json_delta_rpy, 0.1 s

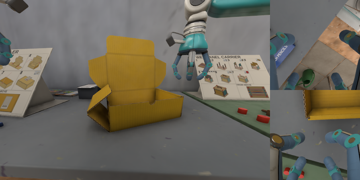R 489 -189 144, -1 -1 -100, 88 -47 0, 45, tips 0 -29 123, 29 0 123, 0 29 123, -29 0 123. L 334 305 186, 1 1 -100, -21 -98 -1, 88, tips 0 54 123, 47 0 123, 0 -48 123, -48 0 124. Base. Head 0 12. Camera 172 0 163, 98 0 -21, 0 -100 0

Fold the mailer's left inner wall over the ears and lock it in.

{"right": {"position": {"x": 13.1, "y": 13.8, "z": -7.9}, "rotation": {"roll": 0.0, "pitch": 0.0, "yaw": 0.8}, "grip": 0.37}, "left": {"position": {"x": 0.3, "y": 0.0, "z": -0.1}, "grip": 0.58, "thumb": {"thumb_x": 0.0, "thumb_y": -3.0, "thumb_z": 0.0}}}
